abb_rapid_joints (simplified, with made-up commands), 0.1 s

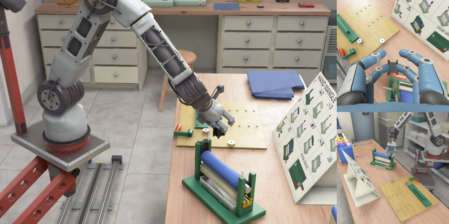R joints 75 25 115 63 42 -27, 574 -491 196, 64 -7 -76, -12 -99 0, 28, tips 19 -22 146, 18 22 146, -18 12 143, -18 -13 143. Torso joints 404. Base. Camera -551 -1165 947, 68 55 -47, 63 -78 -1
MoveAbsJ [74.7,25.3,114.8,62.9,42.3,-27.4], v10, fine, tool0;
g_MoveTo 27.7;
Set_thumb [18.6,-22.0,146.3];
Set_index [18.4,21.7,146.5];
Set_middle [-18.4,11.7,142.7];
Set_ring [-18.4,-12.7,143.3];
Set_torso [404.5];
Set_base [0.0,0.0,0.0];

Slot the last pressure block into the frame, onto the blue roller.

MoveAbsJ [78.9,26.7,109.7,59.1,44.7,-23.4], v400, fine, tool0;
g_MoveTo 27.9;
Set_thumb [18.6,-22.2,146.3];
Set_index [18.4,21.9,146.5];
Set_middle [-18.4,-4.6,134.4];
Set_ring [-18.4,4.1,135.2];
Set_base [0.0,0.1,0.0];
